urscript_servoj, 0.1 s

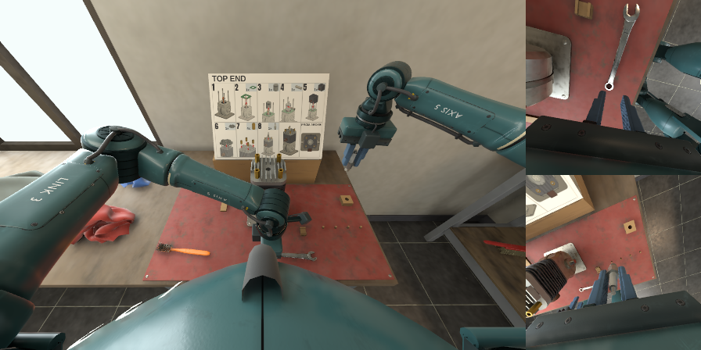R joints 86 50 -78 97 -92 99 -126, 482 -250 262, 0 -1 -100, -13 -99 0, 19. L joints 83 9 -111 109 -105 73 15, 311 -17 83, 2 2 -100, -100 -1 -2, 28. Torso joints 447. Base. Head 0 46. Camera 110 -1 590, 70 0 -72, 0 -100 0
servoj([1.4947, 0.8645, -1.3605, 1.6949, -1.6071, 1.7307, -2.1913]) # right
rq_move(210) # right
servoj([1.4435, 0.1560, -1.9347, 1.9003, -1.8355, 1.2784, 0.2535]) # left
rq_move(191) # left
set_torso([0.447])
set_base([0.000, 0.000, 0.0000])
set_head([-0.0015, 0.8009])

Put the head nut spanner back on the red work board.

servoj([1.5368, 0.6856, -1.3510, 1.6651, -1.5843, 1.7731, -2.1869]) # right
rq_move(232) # right
servoj([1.5097, 0.3547, -1.9302, 2.0864, -1.8262, 1.2965, 0.3113]) # left
set_base([0.000, 0.000, 0.0001])
